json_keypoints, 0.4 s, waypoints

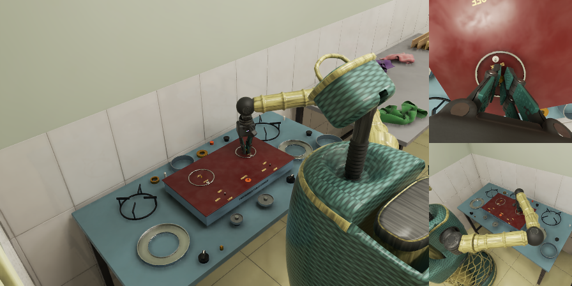R 740 -226 99, 0 1 -100, 46 89 1, 10. Base. Camera -328 695 1080, 68 -47 -56, -60 -80 -6
{"arm": {"points": [739.7, -227.1, 219.0, 733.1, -239.9, 98.9, 747.1, -212.9, 99.1]}, "base": [0.0, 0.0, 0.000]}

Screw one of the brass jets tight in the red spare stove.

{"arm": {"points": [739.3, -227.3, 219.6, 727.1, -230.7, 99.5, 753.0, -223.2, 99.7]}, "base": [0.2, 0.0, 0.000]}
